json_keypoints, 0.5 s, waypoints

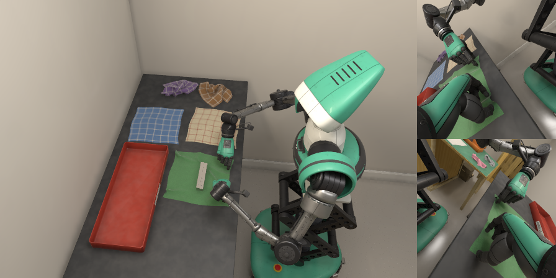R 396 -86 865, 0 0 -100, 0 100 0, 31, tips 15 15 124, 15 78 126, 6 43 74, -10 40 66, -21 39 60. L 396 109 865, 0 0 -100, 0 100 0, 10, tips 15 -30 123, 16 -66 124, 7 -44 67, -10 -40 59, -21 -40 54. Base. Camera 352 1015 2229, 9 -67 -74, -99 -12 0
{"right": {"points": [395.0, -85.7, 985.3, 395.6, -111.2, 865.3, 395.6, -60.3, 865.3], "thumb": [15.4, 14.8, 124.4], "index": [14.9, 77.9, 126.0], "middle": [6.3, 43.4, 74.0], "ring": [-10.3, 40.1, 65.9], "little": [-21.2, 39.1, 59.6]}, "left": {"points": [395.6, 109.6, 984.5, 395.7, 124.4, 864.5, 395.7, 94.5, 864.6], "thumb": [15.3, -29.8, 123.0], "index": [15.8, -65.6, 124.3], "middle": [6.8, -43.8, 66.6], "ring": [-9.5, -40.4, 59.3], "little": [-21.1, -39.5, 53.6]}, "base": [0.0, 0.0, 0.000]}

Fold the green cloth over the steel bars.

{"right": {"points": [395.9, -84.6, 981.8, 395.6, -107.3, 862.0, 395.6, -64.0, 861.6], "thumb": [15.7, 20.0, 124.4], "index": [15.9, 69.7, 124.8], "middle": [6.3, 43.4, 73.0], "ring": [-10.4, 40.5, 65.7], "little": [-21.2, 39.1, 58.6]}, "left": {"points": [395.9, 109.7, 982.5, 395.9, 132.0, 862.4, 395.9, 86.9, 862.5], "thumb": [15.2, -17.8, 124.2], "index": [14.7, -76.2, 125.1], "middle": [5.8, -43.6, 73.5], "ring": [-10.2, -40.8, 62.6], "little": [-20.5, -38.2, 57.3]}}
